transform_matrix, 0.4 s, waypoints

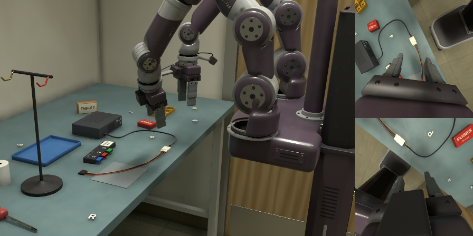R 357 -47 156, -1 2 -100, 80 -60 -2, 56. L 373 137 147, 8 -42 -90, -78 54 -32, 56. Base. Camera -202 1195 569, 41 -85 -33, -90 -44 3
right matrix: 0.603 0.798 -0.013 0.357 0.798 -0.603 0.021 -0.047 0.009 -0.023 -1.000 0.156; gripper: 0.056
left matrix: -0.622 -0.778 0.083 0.373 -0.729 0.538 -0.423 0.137 0.285 -0.324 -0.902 0.147; gripper: 0.056
base: 0.000 0.000 0.000

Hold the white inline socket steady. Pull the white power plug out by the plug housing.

right matrix: 0.223 0.975 -0.006 0.372 0.974 -0.223 0.041 -0.002 0.039 -0.015 -0.999 0.113
left matrix: -0.258 -0.964 0.069 0.372 -0.782 0.167 -0.600 0.118 0.567 -0.209 -0.797 0.108
